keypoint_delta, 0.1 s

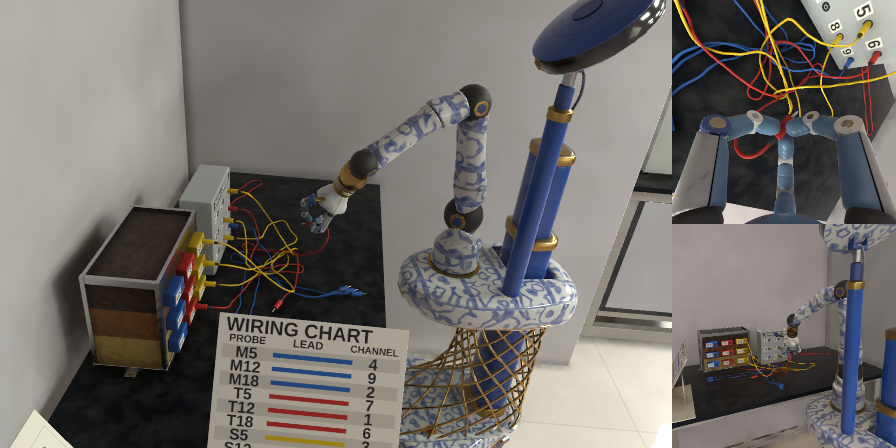R -7 842 1435, -50 85 17, -15 -28 95, 10, tips 0 -14 132, 10 6 131, -11 9 132. Base. Camera 990, 4 50 86, 100 -7 0

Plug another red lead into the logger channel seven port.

R473513487495496489491501467t500502499i500500500m504496496 B500500500
